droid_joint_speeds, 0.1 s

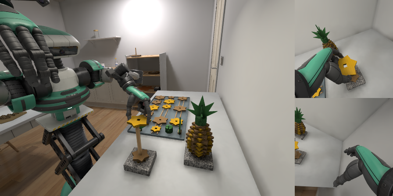R joints 120 47 -69 83 -101 99 -147, 548 -248 429, 0 0 -100, 100 0 0, 96, tips 15 -12 123, 21 106 124, 4 106 125, -13 107 122, -28 104 102. L joints 87 32 -69 101 50 -80 88, 579 10 205, 11 -38 -92, -96 -26 -1, 41, tips 15 -10 124, 15 -87 126, 6 -45 63, -10 -43 56, -22 -42 51. Torso joints 251. Base. Camera 887 -351 468, -54 76 -35, 83 56 -7

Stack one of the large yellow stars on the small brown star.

[0.00, 0.00, 0.00, 0.00, 0.00, 0.00, 0.00, 0.00, 0.000, 0.000, 0.000, 0.000, 0.000, 0.000, 0.000, 0.000, 0.000, 0.000, 0.000, 0.000, 0.000, 0.000, 0.000, -0.02, -0.10, -0.03, -0.09, -0.06, 0.02, 0.02, 0.73, 0.000, 0.000, 0.000, 0.000, 0.000, 0.000, 0.000, 0.000, 0.000, 0.000, 0.000, 0.000, 0.000, 0.000, 0.000, 0.000, 0.000, 0.000, 0.00]
